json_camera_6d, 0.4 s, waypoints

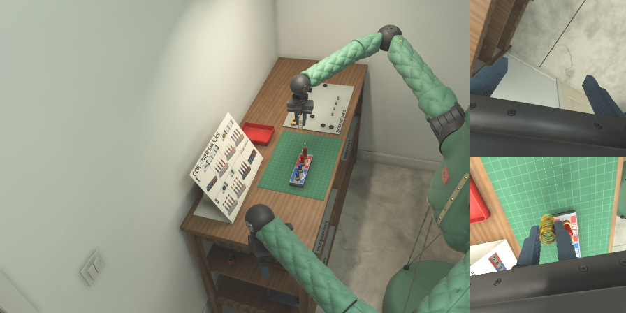R 308 -159 1921, 13 72 68, 93 16 -34, 21. L 100 335 1348, 13 73 67, -3 68 -73, 110. Base. Camera 1395, -12 -73 -67
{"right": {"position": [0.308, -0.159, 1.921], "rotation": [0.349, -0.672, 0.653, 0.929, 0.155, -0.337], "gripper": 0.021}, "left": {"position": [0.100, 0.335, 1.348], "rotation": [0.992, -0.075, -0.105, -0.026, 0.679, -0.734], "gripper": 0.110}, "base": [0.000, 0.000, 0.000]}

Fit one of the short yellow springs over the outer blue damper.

{"right": {"position": [0.277, -0.056, 1.805], "rotation": [0.351, -0.666, 0.659, 0.929, 0.155, -0.337], "gripper": 0.000}, "left": {"position": [0.100, 0.336, 1.348], "rotation": [0.992, -0.074, -0.104, -0.026, 0.680, -0.733], "gripper": 0.110}, "base": [0.000, 0.000, 0.000]}
